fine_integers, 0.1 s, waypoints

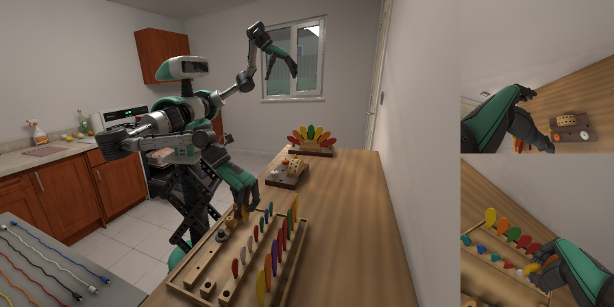R 403 -556 1059, 0 -1 -100, 96 -28 0, 14, tips 15 31 124, 24 61 126, 6 59 125, -10 43 56, -22 42 51. L 491 -40 1393, 0 0 -100, -100 0 0, 96, tips 15 12 123, 21 -106 124, 4 -106 125, -13 -107 122, -28 -104 102. Base. Camera 512 -1071 1402, -25 91 -33, 97 23 -8
40262,-55572,105896,25059,18874,-128,1400,1543,3104,12417,2450,6106,12551,632,5903,12536,-1015,4264,5579,-2183,4157,5100,49058,-4029,139311,22190,-22187,-8,9600,1509,1200,12309,2108,-10568,12423,399,-10623,12529,-1252,-10688,12155,-2814,-10439,10221,0,0,0

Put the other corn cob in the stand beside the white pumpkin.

41355,-47281,105840,25026,19113,114,0,1649,4760,11923,2244,5105,12230,560,5293,12242,-1015,4259,5589,-2107,4058,5244,49030,-4012,139276,22220,-22191,-8,9600,1509,1200,12309,2108,-10568,12423,399,-10623,12529,-1252,-10688,12155,-2814,-10439,10221,52,25,-2
